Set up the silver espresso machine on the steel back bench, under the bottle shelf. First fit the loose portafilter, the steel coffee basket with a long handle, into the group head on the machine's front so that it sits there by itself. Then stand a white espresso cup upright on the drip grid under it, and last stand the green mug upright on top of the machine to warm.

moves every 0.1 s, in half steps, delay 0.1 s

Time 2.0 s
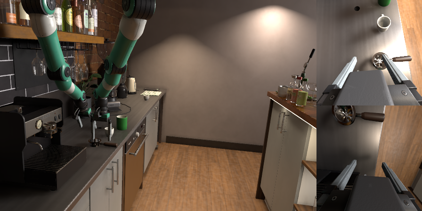C512 R427622574500600500599500484080e451518538 L397621620508588547599500484080e385529543

hold
B501498502
B503494507
B506488515
B510481524
B514474532
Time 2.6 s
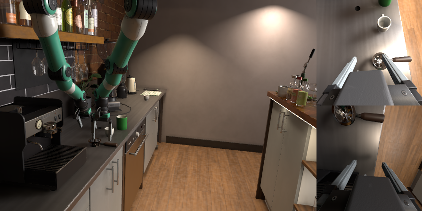C512 R428622575500600500599500486080e454518540 L397621620506588548599500487080e388529543

B517467539
B520462546
B523457553
B527453559
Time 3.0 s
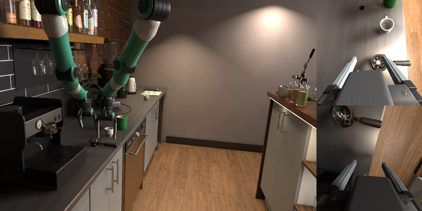C512 R434622578500600500600500496080e462518546 L399621621502588548600500496080e396529543

B529448564
B532444569
B534440574
B536438578
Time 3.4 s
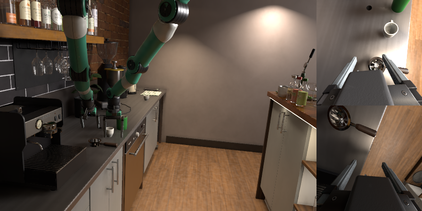C512 R443622587500600500599500514080e476518560 L400621622494588548599500514080e411529546

B537436580
B538435582
B539433584
B539433585
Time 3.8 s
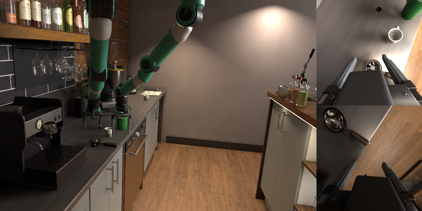C512 R452622601500600500592500538080e493518587 L402621625482588544592500538080e435529555

B539433584
B539434583
B538435581
B536437578
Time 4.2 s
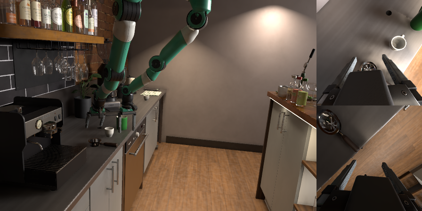C512 R458622617500600500581500559080e501518612 L404621628472588539581500559080e451529567

B534440575
B533443571
B531447567
B528451561
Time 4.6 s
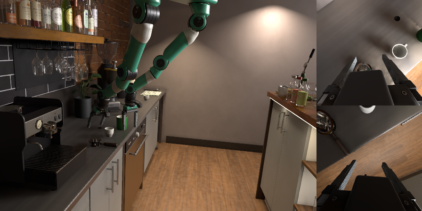C512 R459622631500600500567500575080e503518635 L404621631464588532567500575080e463529581

B524456555
B521461548
B518466541
B515472534
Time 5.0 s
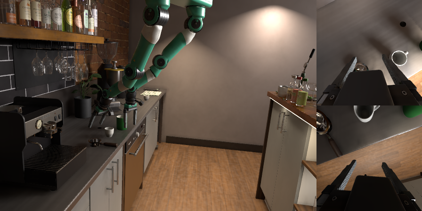C512 R459622641500600500555500584080e501518650 L404621633460588526555500584080e470529592

B511478527
B507485519
B504491511
hold
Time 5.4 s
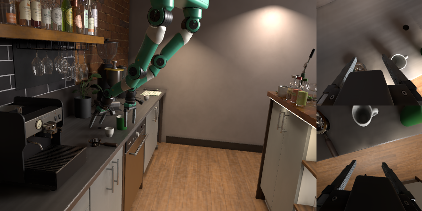C512 R458622646500600500549500587080e500518656 L404621634458588524549500587080e472529596

hold
hold
hold
hold
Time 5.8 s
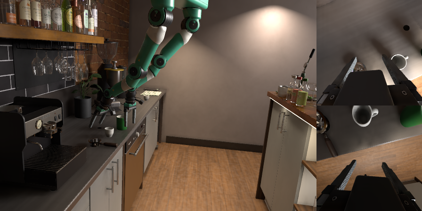C512 R458622646500600500548500588080e500518657 L404621634458588523548500588080e472529596

R509516514499502504500 L510496493502494504460
R518532531499504510500 L523488484502488510500
R537552554498508514500 L546474469503480517500
R553562572499512518500 L566458455505472524500
R569558587501514517500 L581442442508466527500
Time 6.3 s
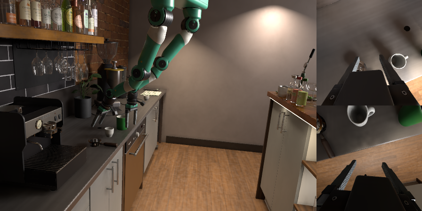C512 R460626650497600499550502587080e505522660 L407620632454586522544501590055e479532593

R585548596501516517500 L591428432508464529500
R597530599502518515500 L591420426511466529500
R605514598505518515500 L585420426509468528500
R612498594506518514500 L573428434511474524500
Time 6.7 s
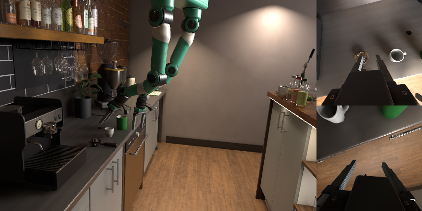C512 R471634663488599499556507583080e524532667 L419611623440578515528503596040e501536580

R615484591509518514500 L556440446509480519500
R618472585509520514500 L536460465
R620462579512520514500
R620452574513522515500 L507492493502496504500
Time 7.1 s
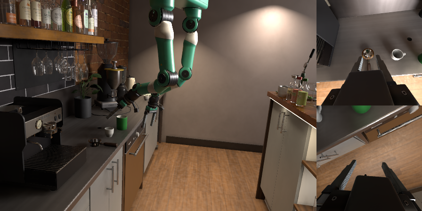C512 R488633677481598503563509577080e548536669 L430601614430571511516500599040e513533568

R623446568516524515500
R624438561520526513500
R622432554523528511500
R619426545526528508500
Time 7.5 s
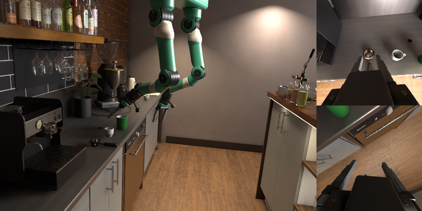C512 R509624689474595514572510569080e572530655 L430600613429569511514500599040e513533566

R613424540528530505500
R597432531526528502500
R577444523523524499500
R550464514515516498500
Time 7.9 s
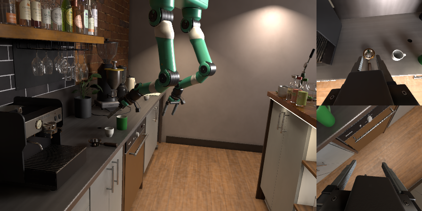C512 R523614694474592528580505559080e576524640 L430600613429569511514500599040e513533566

R527480509
hold
hold
hold
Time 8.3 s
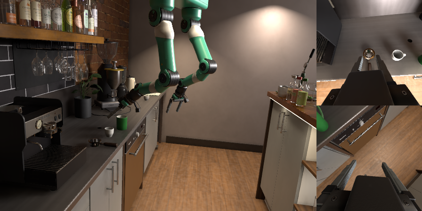C512 R529610696476590536584500554080e574521632 L430600613429569510514500599040e513533566

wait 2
R501508499e504506501 L500506500e500508500
R500522500e504520501 L500520500e500522500
R500540500e504538501 L500538500e500540500
R500556500e500554503 L500556500e499552501
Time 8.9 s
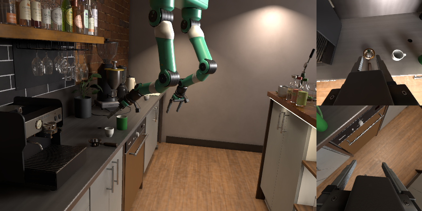C512 R530611696477590536584500554080e574523632 L430602613429569510514500599040e513535566

R500568500e497560503 L500568500e496560504
R500570500e497562503 L500572500e496560504
R500566500e499560501 L500568500e497560503
R500560500e500560500 L500562500e499560501
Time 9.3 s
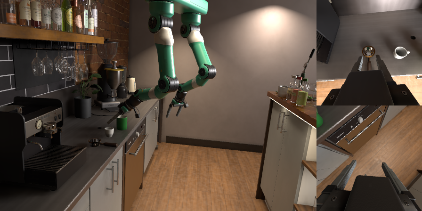C512 R530620696477590536584500554080e574530633 L430610613429569510514500599040e513542567

R500560500e500560500 L500560500e500560500
R500558500e501558499 L500556500e500560500
R500558500e500558500 L500558500e500560500
R500556500e501558499 L500556500e500558500
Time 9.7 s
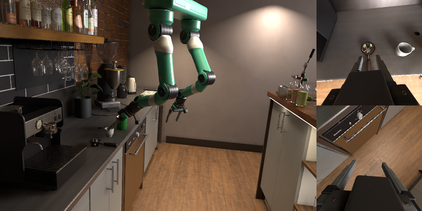C512 R530629696477590536584500554080e574539633 L430620613429569511514500599040e513551567

R500554500e501556499 L500554500e501558499
R500546500e504554496 L500546500e503558497
R500532500e504540496 L500532500e504542496
hold
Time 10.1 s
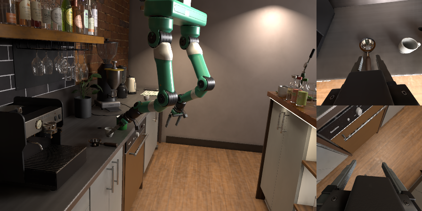C512 R530638696477590536584500554080e574549632 L430629613429569510514500599040e513562567

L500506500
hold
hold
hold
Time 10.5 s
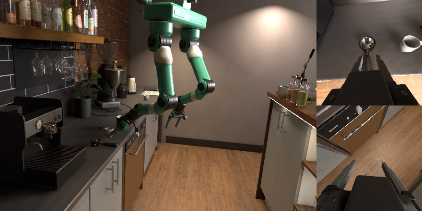C512 R529639696477590536584500554080e574551632 L430630613429569511514500599040e513563566

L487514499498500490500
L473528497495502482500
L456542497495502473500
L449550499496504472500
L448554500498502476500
